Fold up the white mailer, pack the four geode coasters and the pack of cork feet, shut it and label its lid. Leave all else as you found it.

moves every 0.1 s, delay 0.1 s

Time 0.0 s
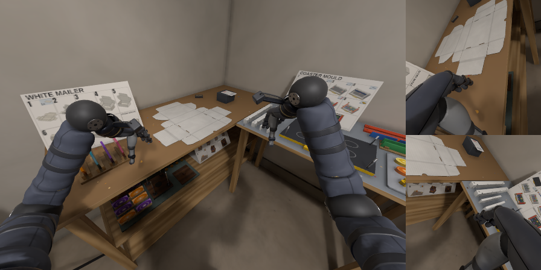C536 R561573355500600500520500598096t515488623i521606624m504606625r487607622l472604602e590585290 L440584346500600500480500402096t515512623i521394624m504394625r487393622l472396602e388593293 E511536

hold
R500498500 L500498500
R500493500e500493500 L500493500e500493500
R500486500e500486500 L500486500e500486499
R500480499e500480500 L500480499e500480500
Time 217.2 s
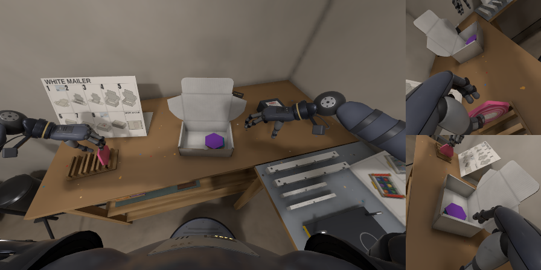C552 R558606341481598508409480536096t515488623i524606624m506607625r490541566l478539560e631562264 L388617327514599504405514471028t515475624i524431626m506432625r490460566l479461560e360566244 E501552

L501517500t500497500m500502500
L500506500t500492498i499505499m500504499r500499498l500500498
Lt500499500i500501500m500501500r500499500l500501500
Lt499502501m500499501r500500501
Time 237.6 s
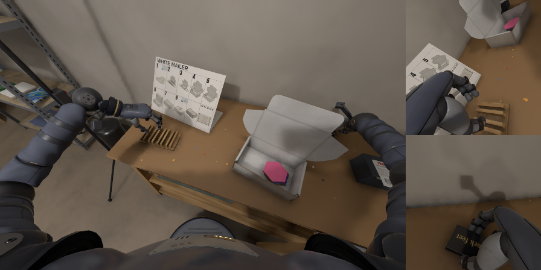C552 R673640370490597524587497549044t515515624i524575626m507575625r490540560l479540554e622573276 L445605345520598506407521470037t515479625i524427625m506427625r490460566l478461559e376588272 E501552

R499469495e514481484
R497466486
R494468475t502518497r499501498l500501499
R492469463
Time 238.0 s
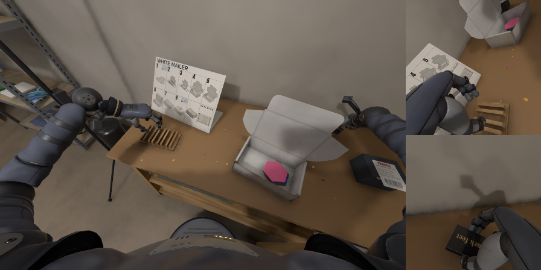C552 R672628366491597524587496549044t515515624i524575626m507575625r490541557l479541552e629565265 L446605345520598506407521470037t515479625i524427625m506427625r490460566l478461559e376588272 E501552

R490470455i500496499m499489497r500501499l500501499
R488471452
R486473452
R485477451
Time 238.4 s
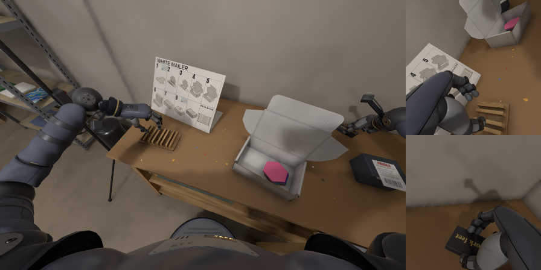C552 R668617350491597524587496549042t516517624i523571625m506576626r490542556l478542551e635556248 L445605345520598506407521470037t515479625i524427625m506427625r490460566l478461559e376588272 E501552

R483482450
R481487449e496471453
R479490449t499517497r499501499
R477491449
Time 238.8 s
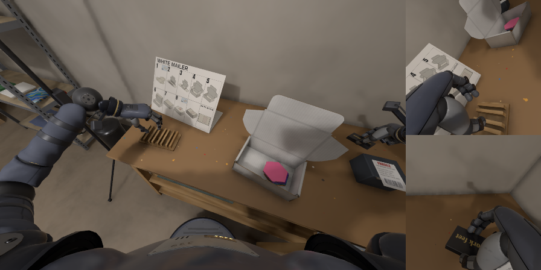C552 R661608328491597524587496549042t516517624i524571625m506576626r490542556l478542551e635542227 L445605345520598506407521470037t515479625i524427625m506427625r490460566l478461559e376588272 E501552

R481494458
R490497478
hold
hold
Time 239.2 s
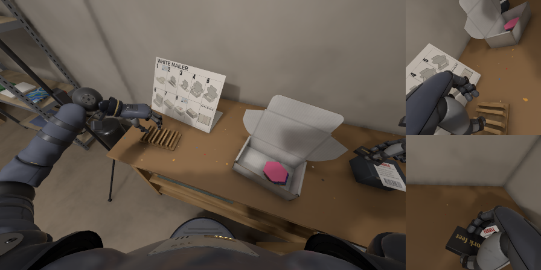C552 R654605312491597524587496549041t515517624i524571625m506576626r490543556l478542551e631533212 L446605345520598506407521470037t515479625i524427625m506427625r490460566l478461559e376588273 E501552

hold
hold
R499499499
R499499499
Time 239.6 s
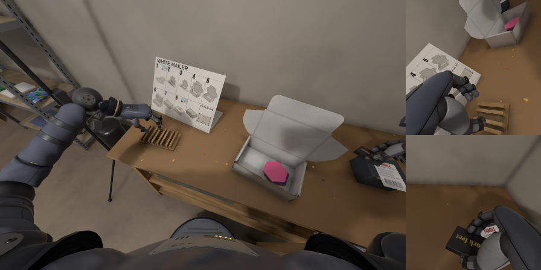C552 R654606312490597524587497549041t515517624i524571625m506576626r490543556l478542551e631533212 L445606345520598506407521470037t515479625i524427625m506427625r490460566l478461559e376588272 E501552

hold
hold
hold
hold
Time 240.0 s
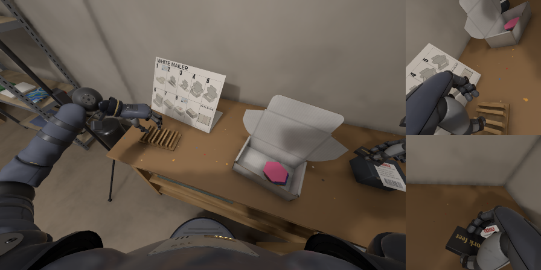C552 R653606312490597524587497549041t515517624i524571625m506576626r490543556l478542551e631533212 L445605345520598506407521470037t515479625i524427625m506427625r490460566l478461559e376588272 E501552

R500499501
R499500503 L501500500 B499500498
R499500504 L502500501 B498500496
R499500504500499500500 L503500501500501500500 B498500494
R498500505 L503500501 B498500493
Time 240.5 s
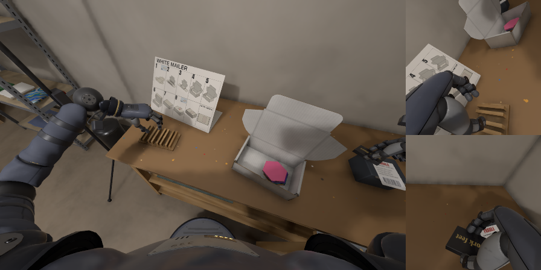C552 R653606313490597524587497549041t515517624i524571625m506576626r490543556l478542551e631533213 L446606345520598506407521470037t515479625i524427625m506427625r490460566l478461559e376588272 E501552

R496500508500499500500t499516497m500488496 L503500501500501500500 B497500491
R495500511500499500500 L503500501 B496500490
R495500513500498500500 L503499501 B495500488
R494499514500498500500 L503499501500501500500 B495500487
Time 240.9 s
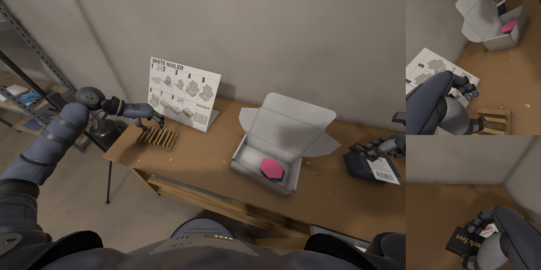C552 R651606318489597523586497551041t515517624i524571625m506576626r490543556l478542551e633536216 L448605346520598506406521471037t515479625i524427625m506427625r490460566l478461559e378588274 E501552

R492500516500498500500 L503500501 B494500486
R491500519500498500500 L503501501 B494500485
R490500521501497500500 L503500501 B494500483
R489500522501497500500 L503499501500501500500 B493500482
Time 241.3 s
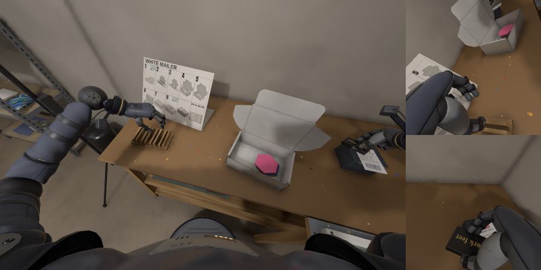C552 R647606326488597523584497554041t515517624i524571625m506576626r490543556l478542551e634539222 L449606346520598506406521472037t515479625i524427625m506427625r490460566l478461559e378589275 E501552

R488500524500497500500 B492500481
R487499525500496500500 L502500500 B492500480
R486499526500496500500 L502500500 B492500479
R484499528500496500500 L502500501 B492500478
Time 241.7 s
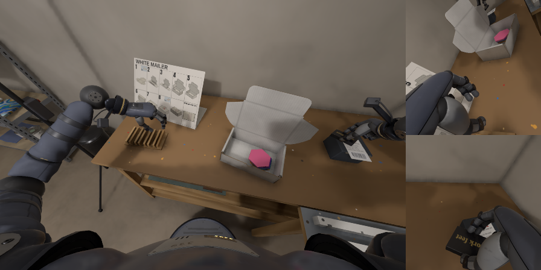C552 R643606335487597523581497558041t515517624i524571625m506576626r490543556l478542551e635543231 L450606346520598505406521473037t515479625i524427625m506427625r490460566l478461559e378589276 E501552

R483500529500496499500 L502500501500501500500 B491500477
R482500529501496499500 L502500501 B491500477
R481500529501496500500 B491500476
R479500530500495500500 L501500500 B491500476
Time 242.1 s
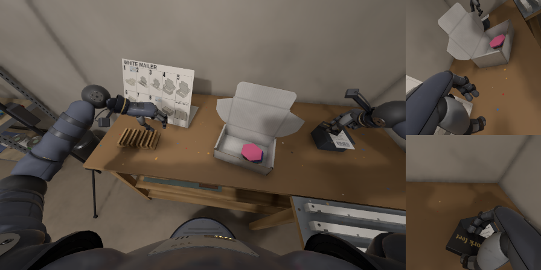C552 R635606348486597522578496563041t515517624i524571625m506576626r490543556l478542551e636550242 L451605347520598505406521474037t515479625i524427625m506427625r490460566l478461559e379589276 E501552

R478500531500495500500 B490500475
R477499531500495500500 B490500475
R477499530500496500500 B490500475
R476500530501496500500 B490500475
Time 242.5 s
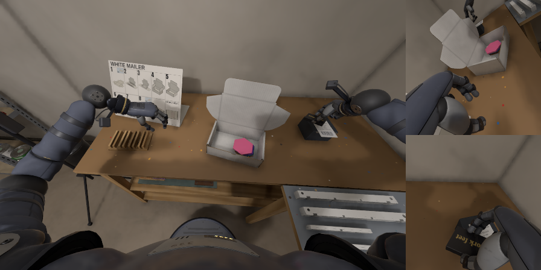C552 R626606361485597521573497569041t515517624i524571625m506576626r490543556l478542551e634557255 L451606347520598505406520474037t515479625i524427625m506427625r490460566l478461559e379589277 E501552

R475500531501495500500 L500500500 B490500475
R475500530500495500500e488507530 B491500476
R474500529500495500500 B491500476
R473499528500495500500 B491500476
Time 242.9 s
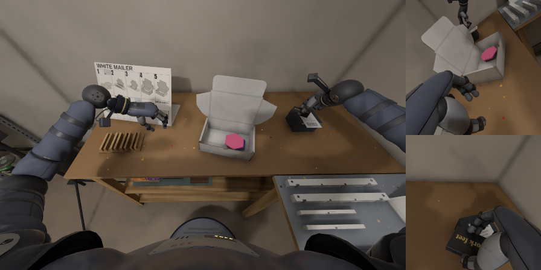C552 R615606374483597520568497574041t515517624i524571625m506576626r490543556l478542551e629562268 L451605347520598505406520474037t515479625i524427625m506427625r490460566l478461559e379589277 E501552

R473500526500495500500 B491500476
R474499526501495500500 L499500499 B491500477
R474500525501496499500 B491500478
R474499524501496499500 L498500499 B491500479
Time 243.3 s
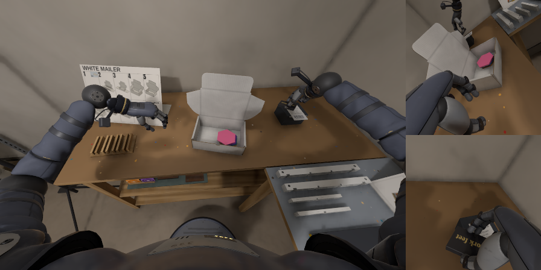C552 R604606386481596518562497579041t515517624i524571625m506576626r490543556l478542551e622565280 L451606347520598505406520474037t515479625i524427625m506427625r490460566l478461559e379589277 E501552

R474500523500496500500 B492500480
R474500521500496500500 L498500499 B493500481
R475500520500496500500 L498500500500499500500 B493500482
R477500519500496500500 L498500500 B493500483
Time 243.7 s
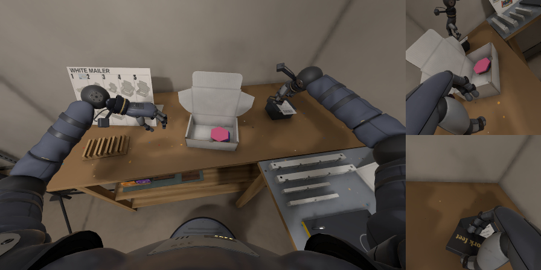C552 R591606397481597517556497583041t515517624i524571625m506576626r490543556l478542551e613567291 L450606346520598505406521473037t515479625i524427625m506427625r490460566l478461559e379589276 E501552

R478500516500496500500 L498499499 B494500484
R478499515501497500500 L497499498 B494500485
R479499515501497500500 L497500499 B495500487
R481500513500497500500t501516498i500497500m500487496 L497500499500499500500 B495500488
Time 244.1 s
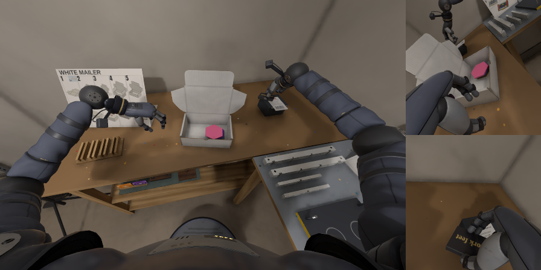C552 R583606403480597516552497585041t515517624i524571625m506576626r490543556l478542551e607567298 L449606346520598505406520473037t515479625i524427625m506427625r490460566l478461559e378589276 E501552

R483500511500497500500 L497500499 B496500490
R484500509e489496509 L497500498 B496500491
R486499508500498500500 L497499498500499500500 B497500493
R488499507500498500500 L497500499 B498500494
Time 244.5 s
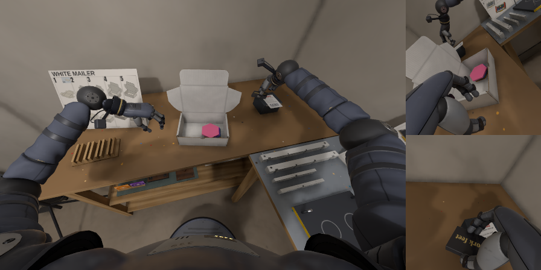C552 R576606408479597515549497587041t515517625i524571625m507576626r490543556l478542551e601567302 L448605346520598506406520472037t515479625i524427625m506427625r490460566l478461559e378589274 E501552

R490500506 L497500499 B499500496
R492500505501499500500 L497501499
R494500503 L497500498500499500500 B499500499
R495500501500499500500 L497500498
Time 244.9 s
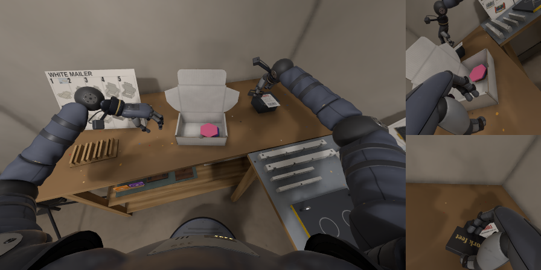C552 R572606410479596515547496588041t515517625i524571625m507576626r490543556l478542551e597566304 L446606345520598506407520471037t515479625i524427625m506427625r490460566l478461559e377588273 E501552

R496499500 L497499499
R498499501
L500500500
hold
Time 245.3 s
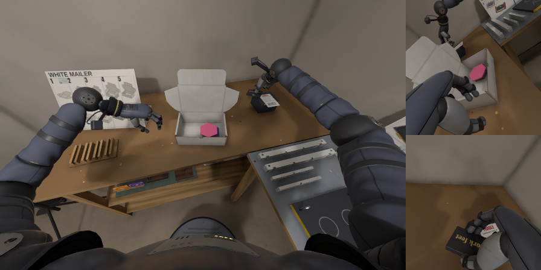C552 R571606411479597515547497588041t515517625i524571625m507576626r490543556l478542551e596566305 L446605345520598506407520470037t515479625i524427625m506427625r490460566l478461559e376588273 E501552

R499500499 L499500499
hold
R501500499 L500500500
hold
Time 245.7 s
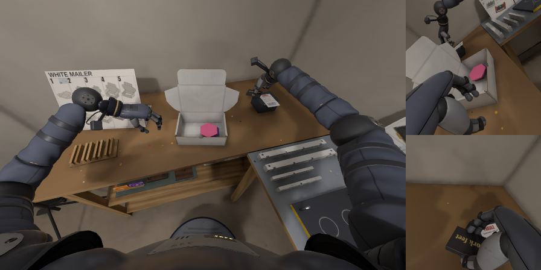C552 R570606411479596515547496588041t515517625i524571625m507576626r490543556l478542551e596566305 L445605345520598506407521470037t515479625i524427625m506427625r490460566l478461559e376588272 E501552

R500499500 L500499500
R499495500e499495500 L500494499e500495500
R499486500e499487500 L500487499e500486500
R500479500e500480500 L500480500e500480500
